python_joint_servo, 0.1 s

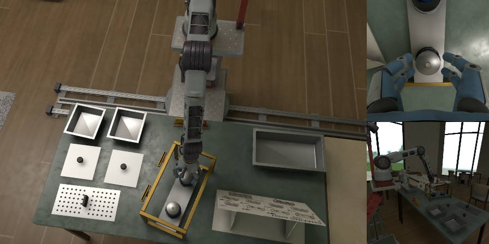R joints -3 66 87 -14 15 122, 774 24 90, 21 -5 -98, -27 -96 0, 60, tips 19 -38 147, 18 38 146, -18 38 147, -18 -38 146. Torso joints 621. Base. Camera 1267 83 1607, -45 -7 -89, -14 99 0
arm.servo_j([-0.061, 1.159, 1.521, -0.248, 0.265, 2.134])
arm.gripper.move(0.060)
arm.move_thumb(0.019, -0.038, 0.147)
arm.move_index(0.018, 0.038, 0.146)
arm.move_middle(-0.018, 0.038, 0.147)
arm.move_ring(-0.018, -0.038, 0.146)
torso.move(0.621)
base.move(0.000, 0.000, 0.000)

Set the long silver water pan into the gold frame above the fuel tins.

arm.servo_j([-0.060, 1.064, 1.576, -0.206, 0.302, 2.073])
arm.gripper.move(0.065)
arm.move_thumb(0.019, -0.039, 0.147)
arm.move_index(0.018, 0.040, 0.146)
arm.move_middle(-0.018, 0.040, 0.147)
arm.move_ring(-0.018, -0.040, 0.147)
